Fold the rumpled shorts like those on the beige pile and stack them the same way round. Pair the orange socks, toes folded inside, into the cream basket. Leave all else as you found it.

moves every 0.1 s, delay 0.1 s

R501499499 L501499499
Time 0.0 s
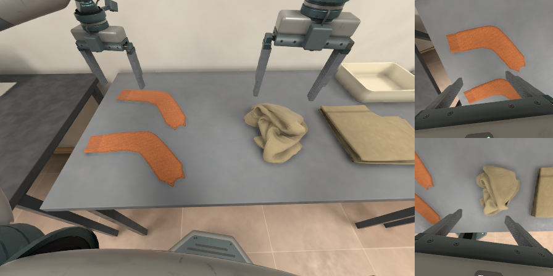C552 R550568338500600500599500486128e626512303 L427585376500600500599500486128e366530318 E508552

E490499
E465498
E432496
E401493
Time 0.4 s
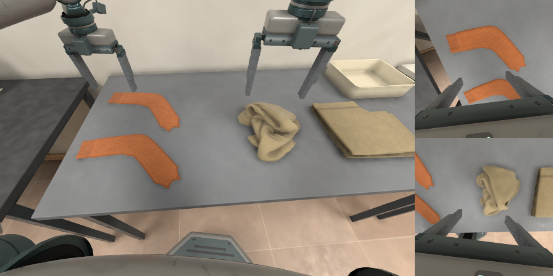C552 R541568342500600500600500494128e620513313 L416585369500600500600500494128e360530307 E503551

E381492
E377492
E391493
E422495
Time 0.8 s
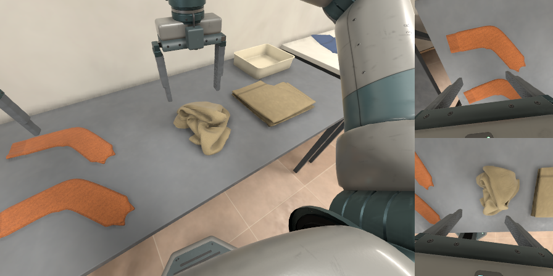C550 R484568348500600500591500542128e567513360 L361585312500600500591500542128e341531230 E475550

hold
hold
hold
hold
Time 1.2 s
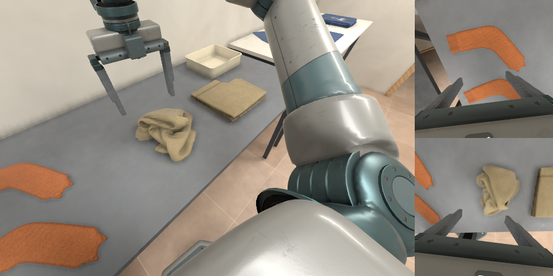C549 R461568342500600500580500560128e540513370 L348586282500600500580500560128e345531198 E463549

hold
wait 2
B500497501
B501489505
L502498500 B502476510
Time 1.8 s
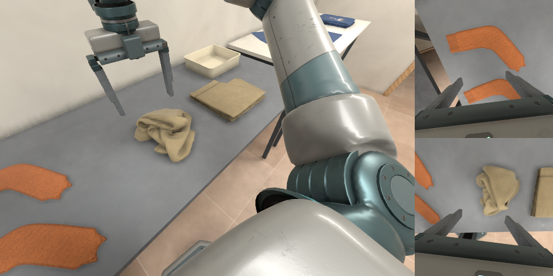C549 R460568342500600500580500560128e540513370 L347586281500600500580500560128e345531198 E463549

B504462515
B505451519
B506444522
B506441524
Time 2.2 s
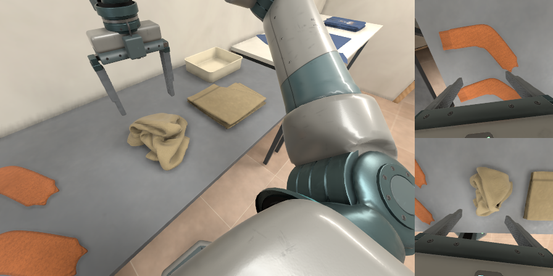C549 R461568342500600500580500560128e539514368 L348585282500600500580500560128e343531197 E463549

B506440524
B506444523
B505450520
B504459516
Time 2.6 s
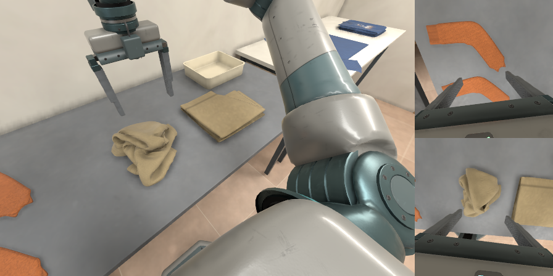C549 R460568342500600500580500560128e538513368 L347585281500600500580500560128e342531196 E463549

B503470512
R499499497 B502483507
hold
hold
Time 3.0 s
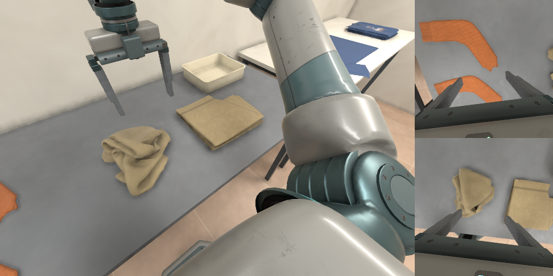C549 R460569342500600500580500560128e538513369 L347585281500600500580500560128e344531196 E463549

hold
hold
hold
E501500
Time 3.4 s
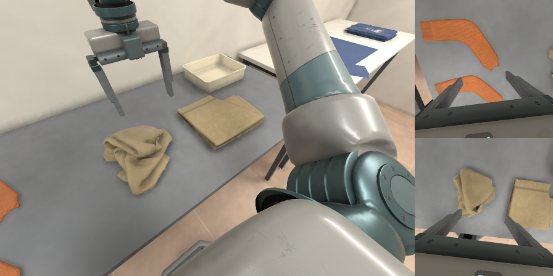C549 R460568342500600500580500560128e539513371 L347585281500600500580500560128e345531197 E463549

E516502
E545505
E578508
E603511
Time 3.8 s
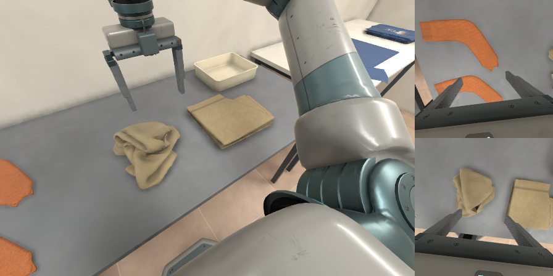C550 R472568346500600500586500551128e554513366 L353585297500600500586500551128e342531214 E469549

E611512
E600511
E571507
hold
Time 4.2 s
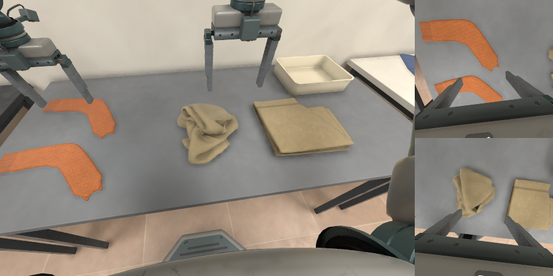C553 R525567347500600500600500508128e607512329 L397584356500600500600500509128e351530285 E495552

hold
hold
hold
hold
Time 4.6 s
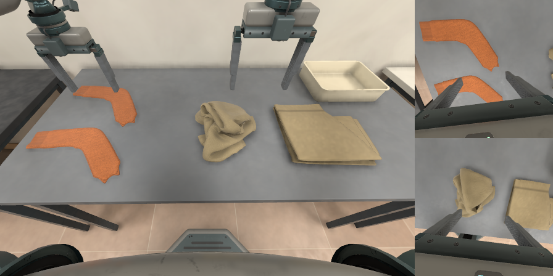C553 R535567344500600500600500499128e615512320 L409584365500600500600500500128e356530299 E500553

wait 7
L514501499500507500500
L527504500500514500496
L537506500500520500500
L540506501500522500497
L540506501500522500500
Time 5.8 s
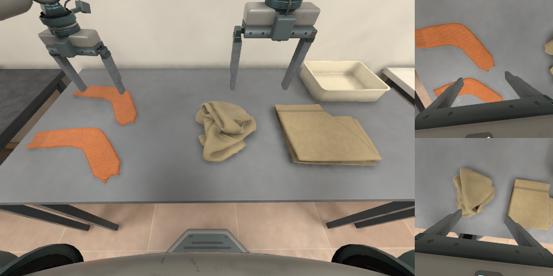C553 R535567344500600500600500499128e615512320 L415586365500600500599500486124e359530303 E500553

L540506501500522500500
L540506500500522500500e521499522
L540507500500522500496e522499522
L540506500501521500500e522500521
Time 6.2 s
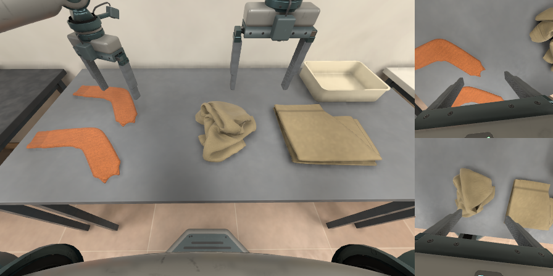C553 R535567344500600500600500499128e615512319 L429588365500600499592500461122e365530310 E500553

L540506500500521499500e524501522
L540506500500521499500
L539506501500522500495
L539507501501522500500
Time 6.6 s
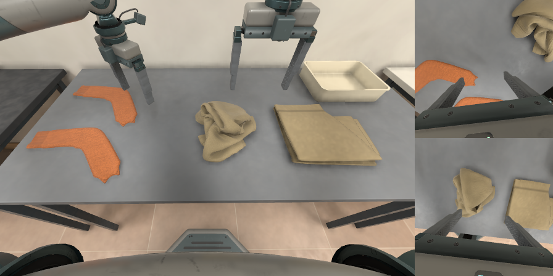C553 R535567344500600500600500499128e615512319 L443591366500600500579500439118e373530317 E500553

L540506501501521500500
L540506500500521499500
L540506500500521499496
L539507500500522500500e531502519
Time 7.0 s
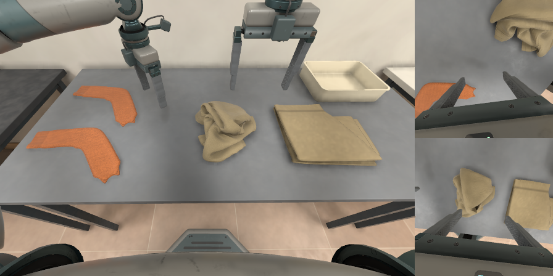C553 R535567344500600500600500499128e615512319 L456593366500600500560500420113e383531324 E500553

L539507500500522500500
L539506500500522500500
L539506501500521500496
L539506501501521500500
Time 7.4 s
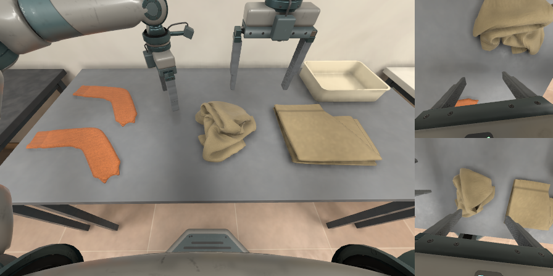C553 R535567344500600500600500499128e615512319 L470596366500600499537500407109e393532331 E500553

L539507501501521499500
L539507500500522499500
L537506500500521499500e532504512
L526504500500514500500
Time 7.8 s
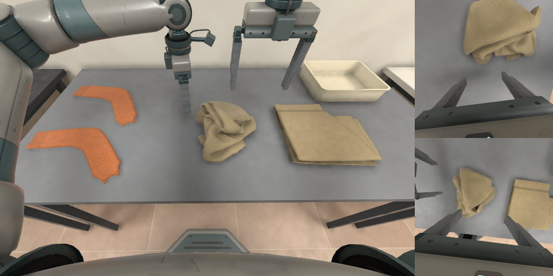C553 R535567344500600500600500499128e615512319 L483598367500600500512500401105e404534336 E500553

L513501499501507500497
hold
L500499499
hold
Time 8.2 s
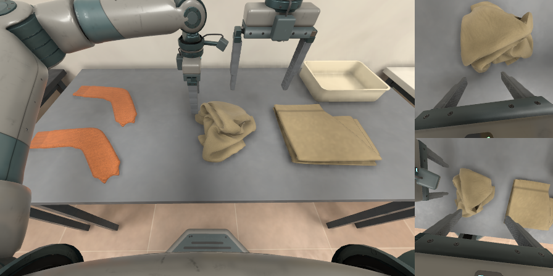C553 R535567344500600500600500499128e615512319 L490599367500600500500500400102e410534338 E500553

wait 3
L499499499
hold
L498498498
L498498498
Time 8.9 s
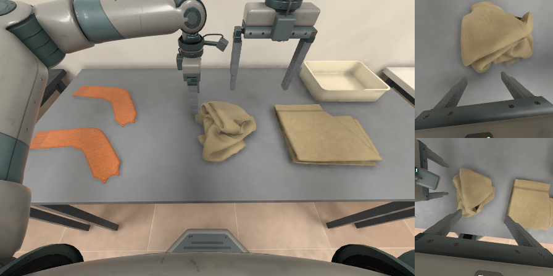C553 R535567344500600500600500499128e615512319 L490599367500600500500500400102e410534338 E500553

hold
hold
L499499499
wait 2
L502509501500500500497
L504519502500500500496
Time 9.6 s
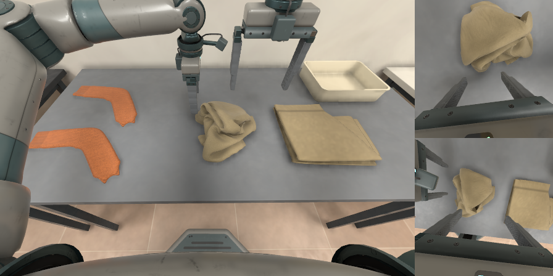C553 R535567344500600500600500499128e615512319 L489599367500600500500500400102e410534338 E500553

L506527504
L506530504500500500494
L505536503
L503541500
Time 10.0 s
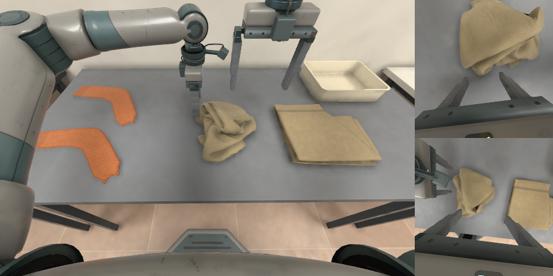C553 R535567344500600500600500499128e615512319 L491607368500600500500500400092e412539339 E500553

L502532499
hold
hold
hold
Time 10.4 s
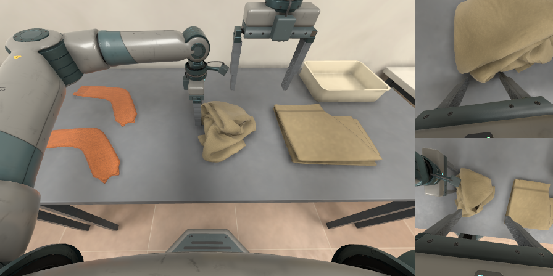C553 R535567344500600500600500499128e615512319 L492619369500600500500500400092e413546340 E500553

L499499499
hold
L499500499
L500502499
L500503499
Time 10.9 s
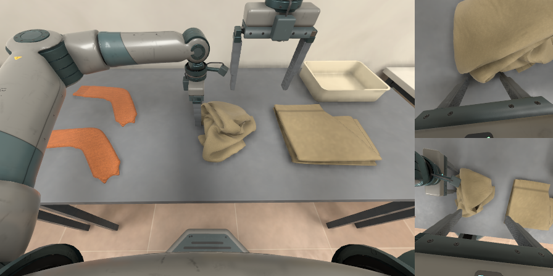C553 R535567344500600500600500499128e615512319 L492619369500600500500500400092e412546340 E500553

L500504499
L500504499
L500505499
L500505499
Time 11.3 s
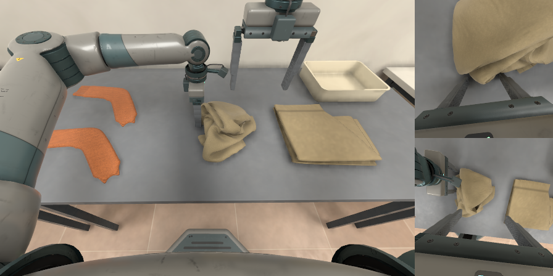C553 R535567344500600500600500499128e615512319 L492620369500600500500500400092e413547340 E500553

L499505499
L499504499
L499504499e500502500
L500504499e500502500
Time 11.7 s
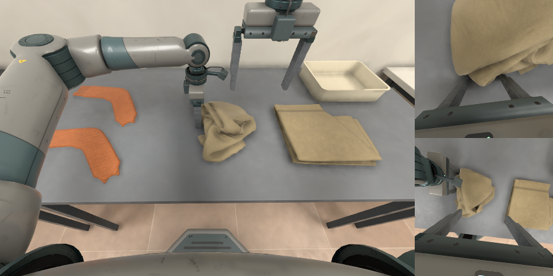C553 R535567344500600500600500499128e615512319 L492622369500600500500500400092e413548340 E500553

L499499499e500503500
Le500503500
hold
hold
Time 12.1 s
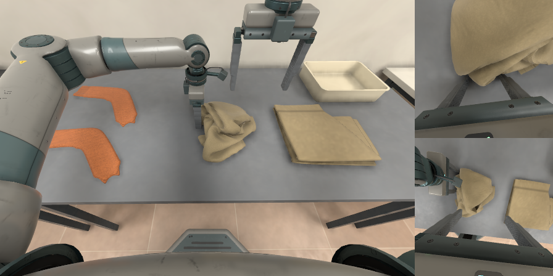C553 R535568344500600500600500499128e615512320 L492622369500600500500500400092e412548340 E500553

hold
hold
L499499499500500500489
hold
hold
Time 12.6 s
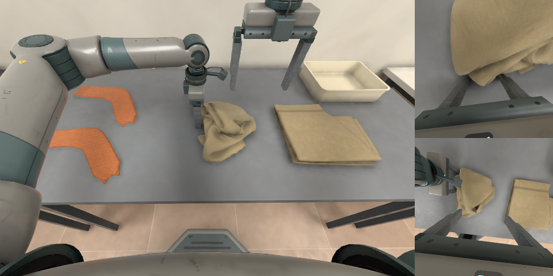C553 R535568344500600500600500499128e615512319 L492622369500600500500500400080e412548340 E500553

hold
L500499499500500500488
hold
L500499499500500500490
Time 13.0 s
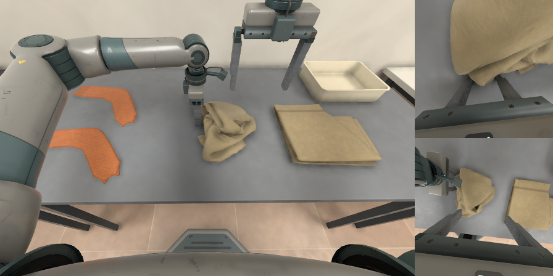C553 R535568344500600500600500499128e615512319 L492622369500600500500500400069e412548340 E500553

hold
L500499499500500500497
hold
L500499499500500500490
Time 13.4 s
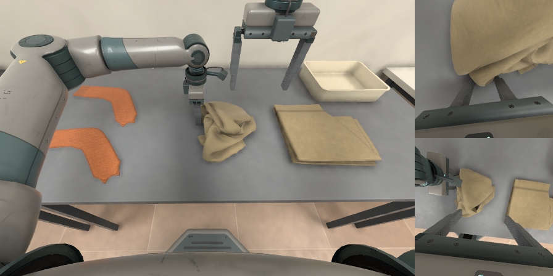C553 R535568344500600500600500499128e615512319 L492622369500600500500500400056e412548340 E500553

hold
hold
hold
L499499499500500500490
hold
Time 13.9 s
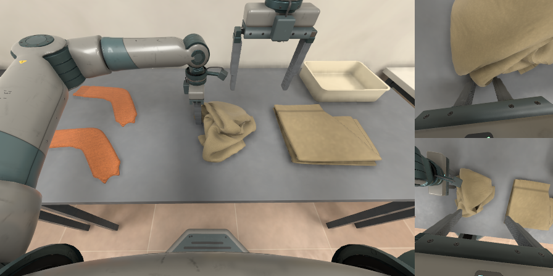C553 R535568344500600500600500499128e615512319 L492622369500600500500500400036e413548340 E500553

L499499500500500500497
hold
L500499499501500500490
hold
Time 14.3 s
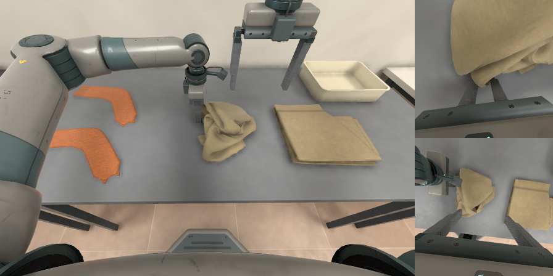C553 R535568344500600500600500499128e615512319 L492622369500600500500500400023e413548340 E500553

hold
hold
L499499499500500500490
L499499499500500500490
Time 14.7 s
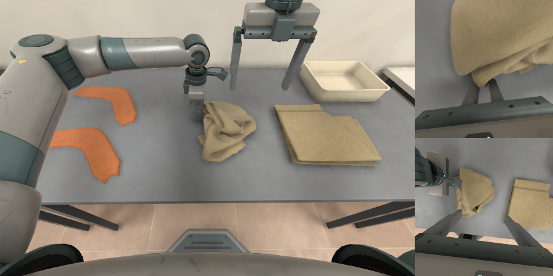C553 R535568344500600500600500499128e615512319 L492622369500600500500500400014e412548340 E500553

L499500499500500500497
hold
L500500499500500500494
L500499499500500500494
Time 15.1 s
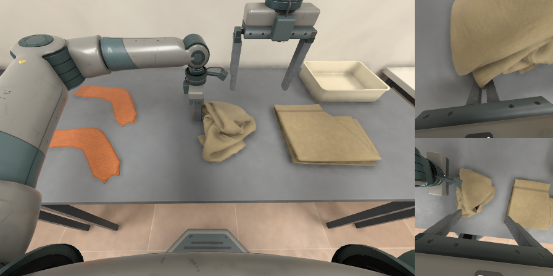C553 R535568344500600500600500499128e615512319 L492622369500600500500500400007e412548340 E500553

hold
hold
hold
hold
hold
hold
hold
hold
hold
hold
L499500500
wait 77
L498484499
L495468499
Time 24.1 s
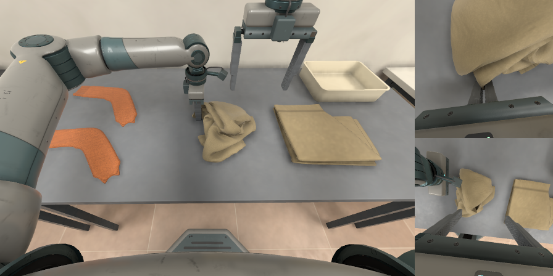C553 R535568344500600500600500499128e615512319 L492622369500600500500500400007e412548340 E500553

L493455499
L491452498
L489451499e493472495
L486452500
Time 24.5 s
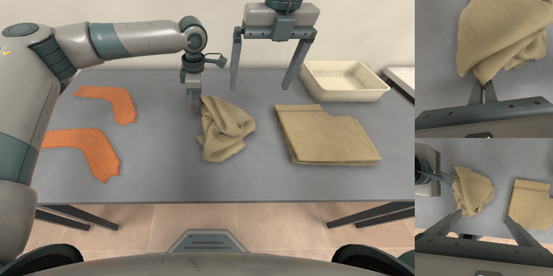C553 R535568344500600500600500499128e615512319 L490610369500600500500500400007e411542339 E500553

L484452500
L483452500
L482452500
L482452500
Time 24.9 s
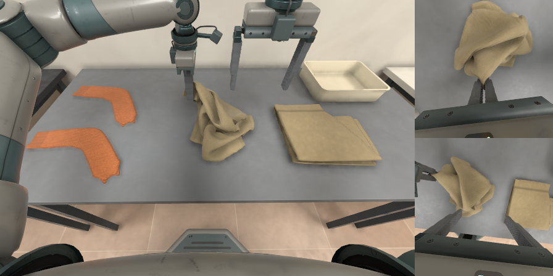C553 R535567344500600500600500499128e615512319 L485594369500600500500500400007e407532336 E500553

L482453500
L482452501e493476491
L482452500e494476491
L482452500e494475490
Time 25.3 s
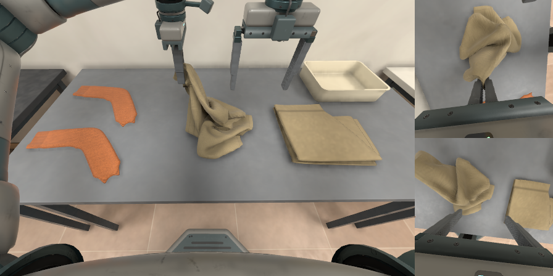C553 R535567344500600500600500499128e615512319 L479577370500600500500500400007e403524333 E500553

L482453500e495468487
L482453500e496466485
L482452500e498466485
L483455500e499466484
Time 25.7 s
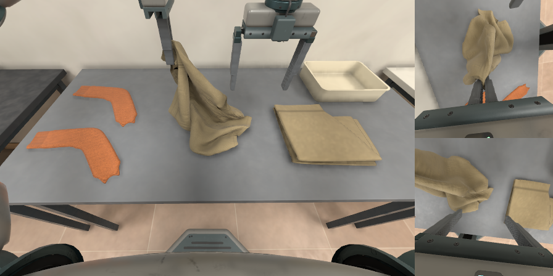C553 R535568344500600500600500499128e615512319 L473562370500600500500500400007e401514329 E500553

L488467500e500475488
Le501486493
hold
hold
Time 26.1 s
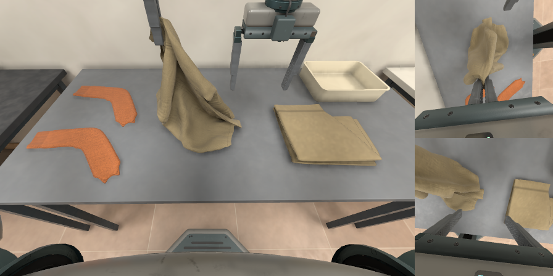C553 R535567344500600500600500499128e615512320 L468550371500600500500500400007e400504324 E500553

hold
hold
L500498498500500499500
hold
